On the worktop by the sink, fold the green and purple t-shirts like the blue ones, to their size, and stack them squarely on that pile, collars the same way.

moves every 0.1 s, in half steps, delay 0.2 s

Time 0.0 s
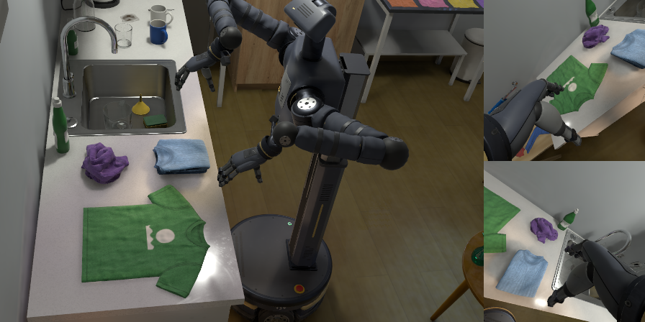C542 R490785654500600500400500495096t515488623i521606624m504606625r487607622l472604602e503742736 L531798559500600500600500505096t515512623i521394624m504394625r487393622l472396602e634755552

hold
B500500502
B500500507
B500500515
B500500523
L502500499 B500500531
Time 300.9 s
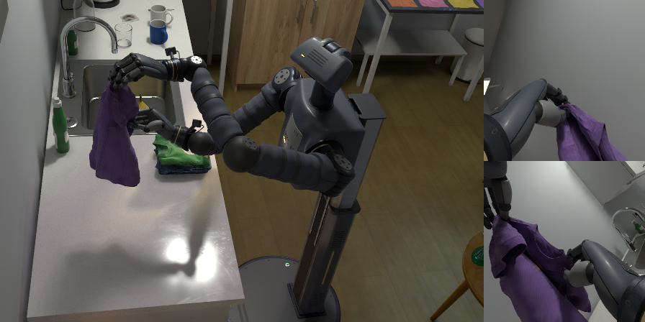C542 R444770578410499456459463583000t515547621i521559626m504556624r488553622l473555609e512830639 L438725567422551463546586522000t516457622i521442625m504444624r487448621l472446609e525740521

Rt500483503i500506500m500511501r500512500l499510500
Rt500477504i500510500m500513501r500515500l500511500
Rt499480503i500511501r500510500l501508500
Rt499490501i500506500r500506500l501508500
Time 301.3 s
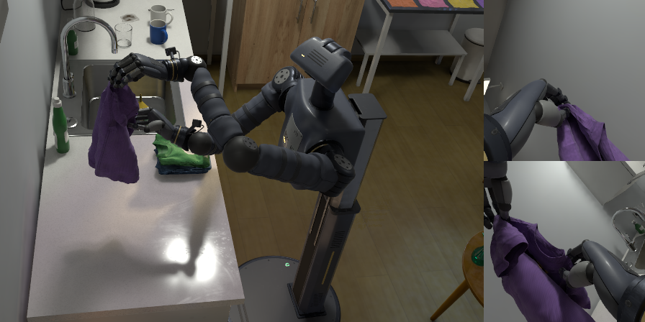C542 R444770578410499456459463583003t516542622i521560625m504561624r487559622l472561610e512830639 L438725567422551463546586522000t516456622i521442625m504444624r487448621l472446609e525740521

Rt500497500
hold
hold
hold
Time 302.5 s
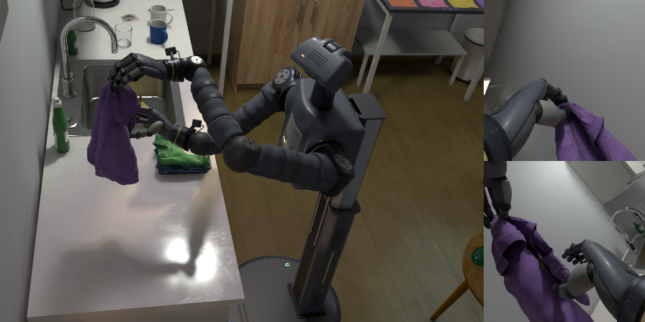C542 R444770578410499456459463583061t515509625i521585626m504585625r488585622l473586610e512831640 L438725567422551463546586522000t516456622i521442625m504444624r487448621l472446609e525740521

hold
hold
hold
hold
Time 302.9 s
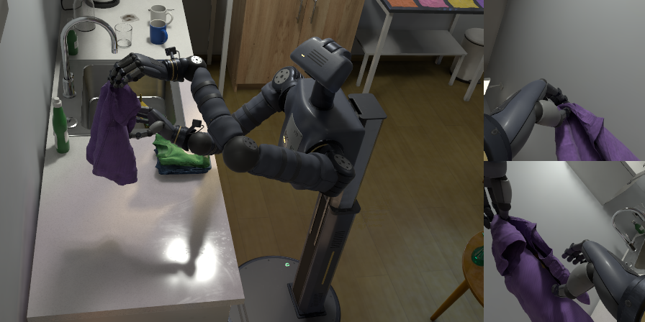C542 R444770578410499456459463583062t515508625i521585626m504585625r488585622l472588609e512831640 L438725567422551463546586522000t516456622i521442625m504444624r487448621l472446609e525740521

hold
R504504503t500499500m500501500r500501500
R507506505t500498500i500501500m500502500r500502500l500501500
R511510508e503506514
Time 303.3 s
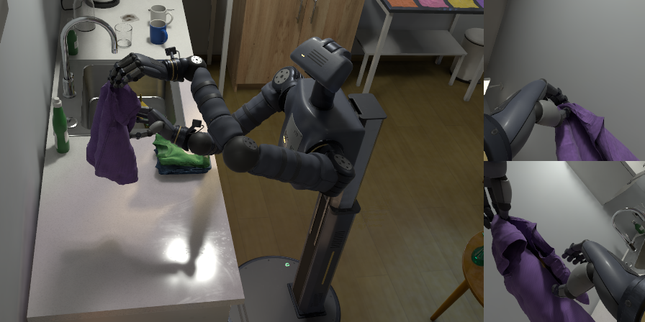C542 R444770578410499456459463583062t515508625i521585625m504585625r488585622l472588609e512831640 L438725567422551463546586522000t516456622i521442625m504444624r487448621l472446609e525740521

R514514511t500498500i500503500m500502500r500502500l500502500
R519516515
R521518516t500498500i500503500m500502500r500502500l500502499
R522520518t500498500r500502500
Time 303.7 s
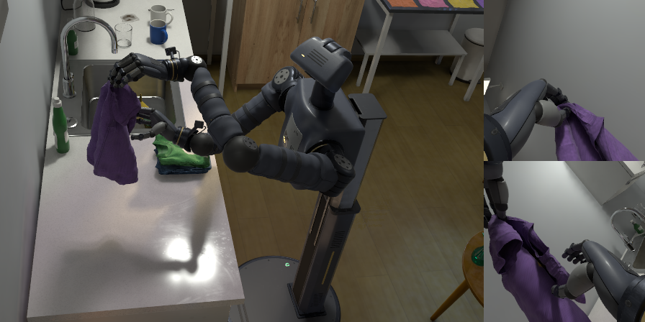C542 R446772580410499455459463583066t515507625i521587626m504587625r487587622l472590609e513832642 L438725567422551463546586522000t516456622i521442625m504444624r487448621l472446609e525740521

R521520516t500498500m500502500r500502500l500503499
R519518515
R515514513t500498500i500501500m500502500r500502500
R512512510m500501500r500501500
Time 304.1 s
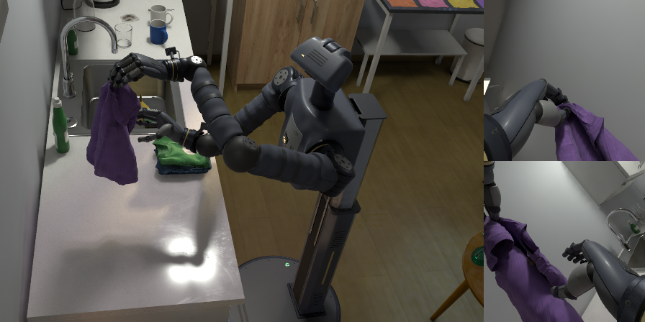C542 R451776583410499455459463583070t515505625i521589626m504589625r487590622l473589609e517836646 L438725567422551463546586522000t516456622i521442625m504444624r487448621l472446609e525740521

R510508506
hold
hold
hold
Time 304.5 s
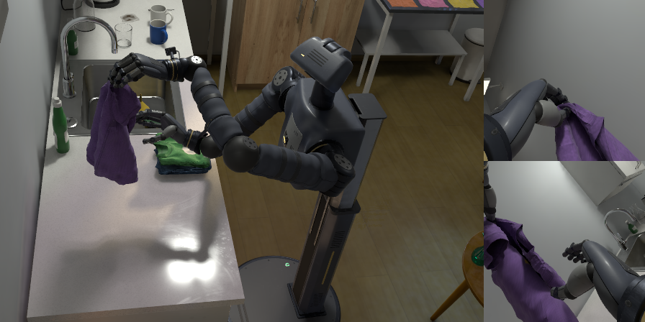C542 R453779585411499455459463583073t515503625i521590626m504591625r487591622l472592608e519838648 L438725567422551463546586522000t516456622i521442625m504444624r487448621l472446609e525740521

hold
hold
R501500502
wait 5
R501496497t500502500i500499500m500499500 L503498501
R501494497t500508500i499496500m500498500r500498500l500499501 L504494500
R500490496t500502500i500499500m500499500 L507490501
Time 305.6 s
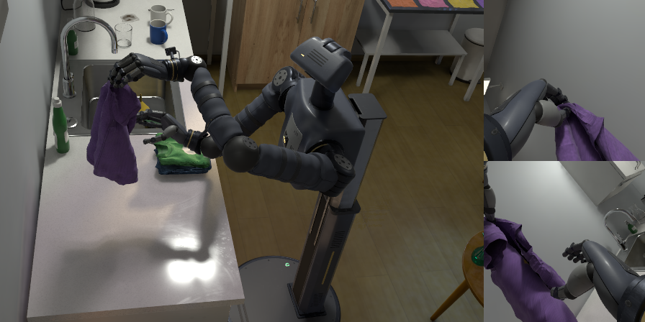C542 R454779586410499456459463583073t515503625i521590626m504591625r487591622l472592608e519839649 L438725567422551463546586522000t516456622i521442625m504444624r487448621l472446609e525740521

R502488495t500509500i500495500m500496500r500497500l500497501e489492496 L507488501
R503484492t500501500i500499500m500499500 L508486503
R502482490499498503500t500508500i500496500m500498500r500496500l500497501 L510484502
R502480490t500501500i500499500r500497500l500498500 L511484504
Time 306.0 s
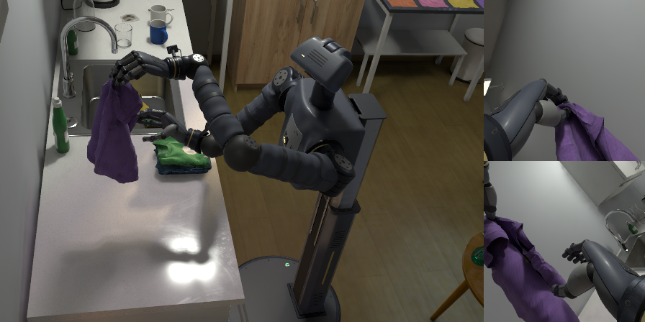C542 R454777585410499456459463583062t515510625i521586626m504588625r487589622l472590609e518837647 L439723567422551463546586522000t516456622i521442625m504444624r487448621l472446609e525739521

R502480490500500500500t500507500i500496500m500497500r500497500l500497500 L510484502
R503482492t500499500i500499500m500499500 L510484502499500503500
R501486493t500497500i500499500m500497500r500498500 L509486500e507488501
R500490496 L507490501
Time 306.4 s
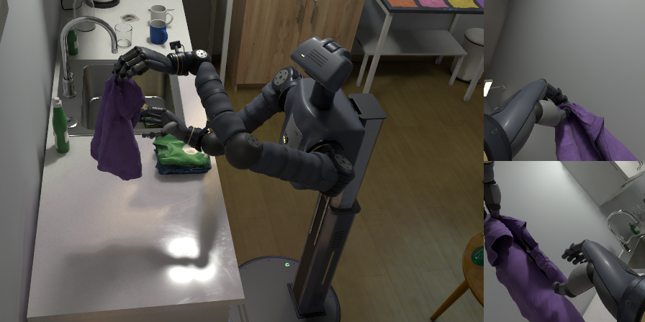C542 R454773583411498455459463583057t515514625i521584626m504586625r487585622l473587609e516836645 L441720568422551463546586522000t516456622i521442625m504444624r487448621l472446609e526738521

R501492497 L504494500
Rm500499500
hold
hold
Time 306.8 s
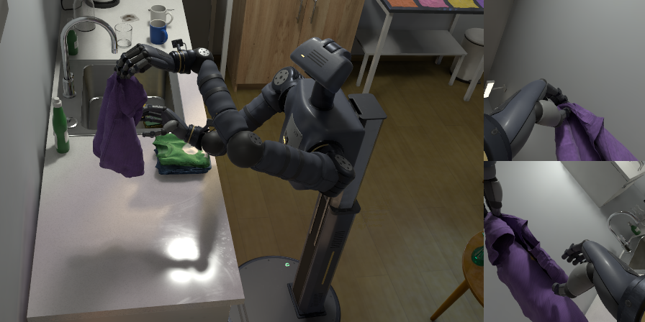C542 R454771582411498455459463583058t515511625i521583626m504584625r487584622l472586609e515835642 L442718568421550463545587521000t516456622i521442625m504444624r487448621l472446609e527736521

hold
hold
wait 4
R496498500t500502500i500499500m500499500r500499500l500499500
R491496500t500508499i500496499m500498499r500498500l500497500
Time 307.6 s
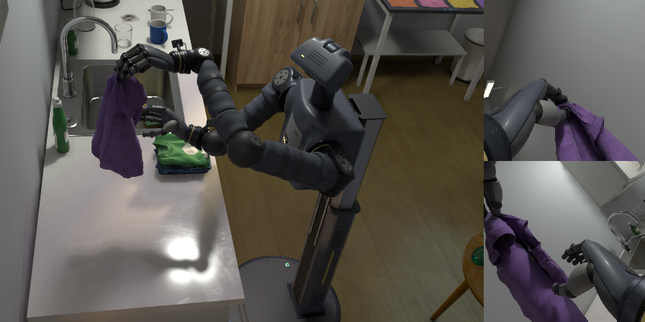C542 R454771582411498455459463583058t515511625i521583626m504583625r487583622l472586609e515835642 L442718568421550463545587521000t516456622i521442625m504444624r487448621l472446609e527736521

R487496500t500502500i500499500m500499500
R484496499t500509499i500495500m500496500r500497500l500497500
R479496499t500501500i500498500m500499500l500499500
R475494499t500508499i500495500m500498500
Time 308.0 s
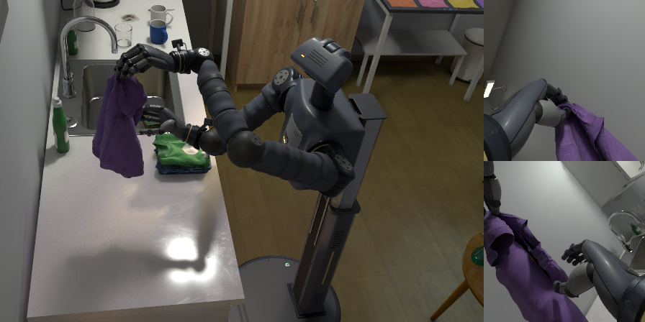C542 R452770582411498455459463583052t515515624i521581625m504582625r488582622l472583609e515834642 L442718568421550463545587521000t516456622i521442625m504444624r487448621l472446609e527736521

R474498497t500496500i500501500e487486502
R475500494
R478500495
R480500496
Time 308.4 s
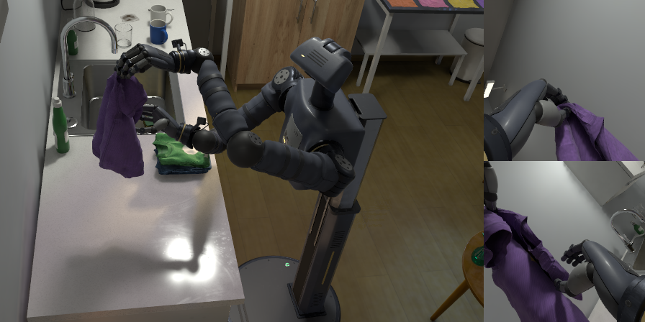C542 R447769581411498455459463583043t515520624i521577625m504580625r488580622l472582609e513832642 L442718568421550463545587521000t516456622i521442625m504444624r487448621l472446609e527736521

R485500496
R491500495
hold
R500500500
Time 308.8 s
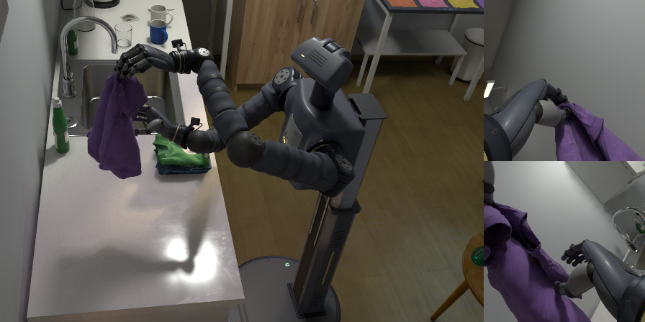C542 R443770580411498455459463583050t515515624i521579625m504579625r488580622l472582609e512830642 L442718568421550463545587521000t516456622i521442625m504444624r487448621l472446609e527736521

hold
hold
hold
hold
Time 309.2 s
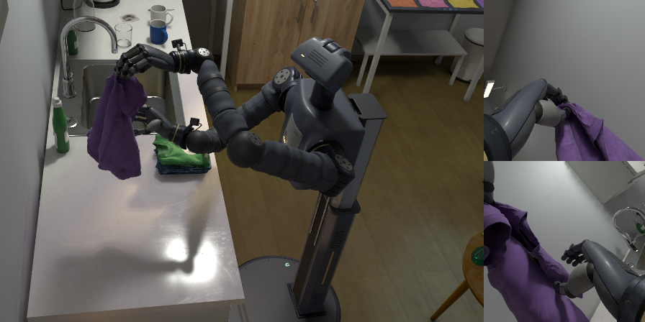C542 R442770580411498455459463583050t515515624i521579625m504579625r488580622l472582609e512830642 L442718568421550463545587521000t516456622i521442625m504444624r487448621l472446609e527736521

Rt500502500i500499500r500494500l500494500
Rt500509500i500496500m500498500
Rt500502500i500499500m500499500r500496500l500496500
Rt501509499i500495500m500497500r500497500l500497500
Rt500501500i500498500l500498500
Ri500496500m500495500
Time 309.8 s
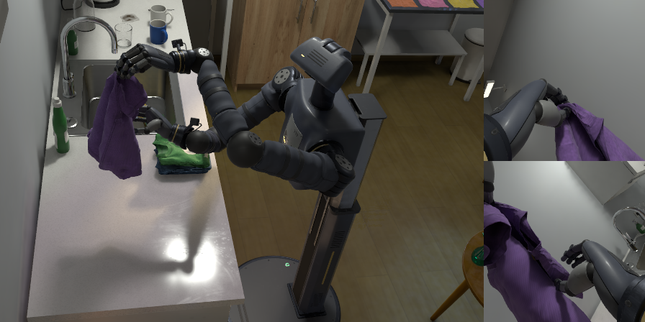C542 R442770580411498455459463583043t515520624i521577625m504578625r488574622l472576609e512830642 L442718568421550463545587521000t516456622i521442625m504444624r487448621l472446609e527736521

Rt499500500i500499500m500499500r500497500l500497500
Rt500510498i500494499m500498499
Rt500503500i500495500m500495500r500497500l500497500
Rm500496500
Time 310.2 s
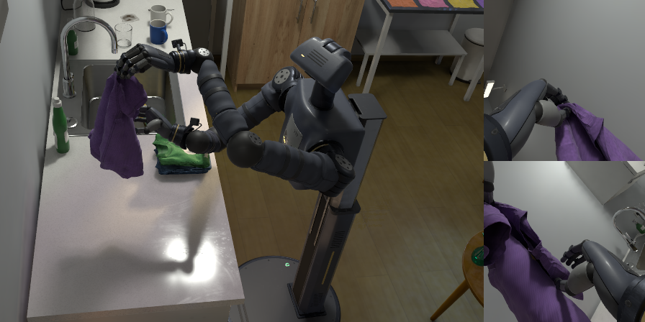C542 R442770580411498455459463583037t515522624i521573625m504574625r488572622l472574609e512830642 L442718568421550463545587521000t516456622i521442625m504444624r487448621l472446609e527736521

Rm500496500
Rt500505500i500498500m500499500r500496500l500496500
Rt501514497i500493498m500498499
Rt502520495i500490498m500496499r500496500l500496500
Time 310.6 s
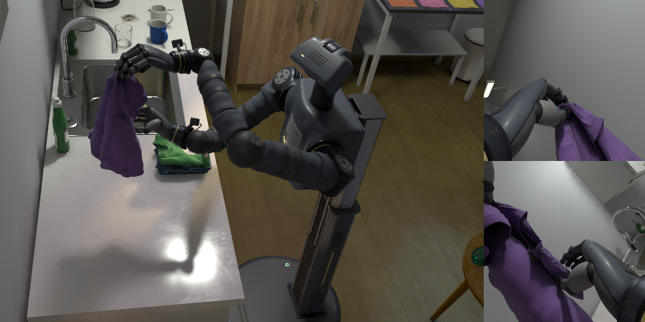C542 R442770580411498455459463583029t515526624i521568625m504570625r488569622l472571609e512830642 L442718568421550463545587521000t516456622i521442625m504444624r487448621l472446609e527736521

Rt502518494i500490497m500495499r500497500l500497500
Ri500493498m500495499r500497500l500497500
Rt500507498i499495499m500495500r500497500l500496500
Ri499494499m500497500r500497500
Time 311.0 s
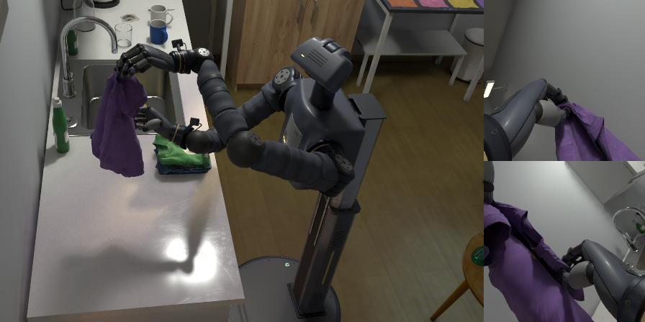C542 R442770580411498455459463583003t517544620i521559623m504565624r488564622l472566609e512830642 L442718568421550463545587521000t516456622i521442625m504444624r487448621l472446609e527736521

Rt500507498i500493499m500497500r500497500l501497500
Rt501509497i500492498m500497500r500497500l501497500
Ri500491497m500497499r500497500l500497500
Rt501510496i499490497m500496499r500497500l500497500
